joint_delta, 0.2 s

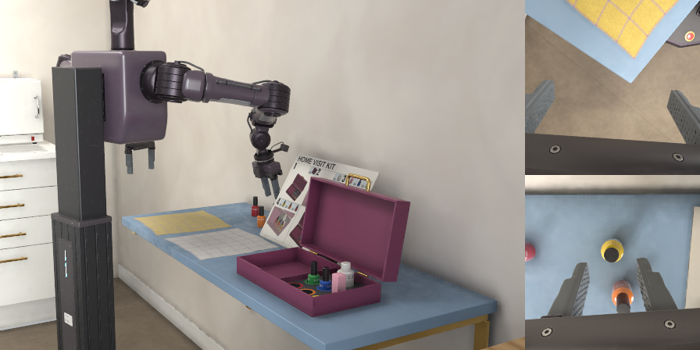R joints 80 33 -99 86 -67 -21 151, 555 -149 110, 26 -4 -97, -17 -99 0, 46. L joints 114 76 -129 139 -75 -8 76, 296 270 181, 0 -1 -100, -96 -27 0, 110. Torso joints 814. Base. Camera -1158 -1817 607, 70 70 -18, 71 -71 0

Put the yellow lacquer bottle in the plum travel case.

R489493495479518500479500 L500499500500500500500500 B500500500
